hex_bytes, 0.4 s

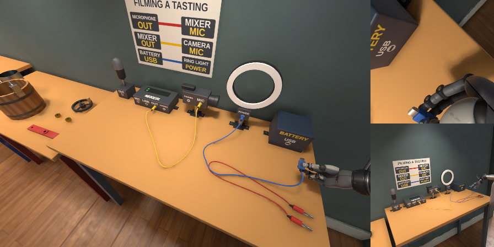R 384 458 257, -81 14 57, 26 95 15, 2, tips 8 33 103, 20 47 105, 4 49 106, -9 36 47. Base. Head 7 46. Camera 550, 0 71 70, 100 1 0

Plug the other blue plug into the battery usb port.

7FE7F481E800800800FFF8008008007FC7DC7E58008008008008008007D878E803800800
